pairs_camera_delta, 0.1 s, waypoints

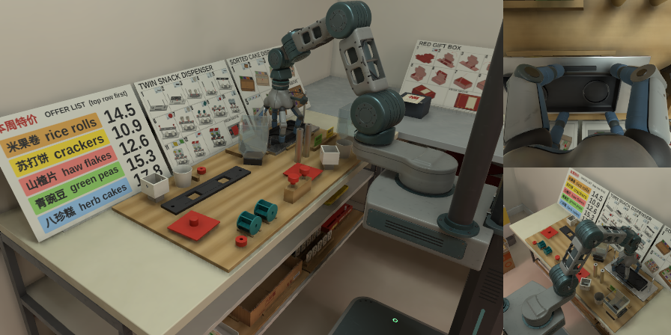R 95 -131 1486, -2 89 45, -99 5 -13, 112, tips 0 -65 157, 65 0 158, 0 66 158, -66 0 158. Base. Camera 607, 2 -89 -45

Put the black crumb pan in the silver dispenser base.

position x=+1 y=+3 z=+2 rotation rx=+0.1 ry=-0.7 rz=+0.0 grip=-15 thumb thumb_x=+0 thumb_y=+22 thumb_z=-2 index index_x=-34 index_y=-1 index_z=-5 middle middle_x=-2 middle_y=-35 middle_z=-5 ring ring_x=+36 ring_y=-1 ring_z=-5 | base forward=+0 left=+0 turn_left=+0.0
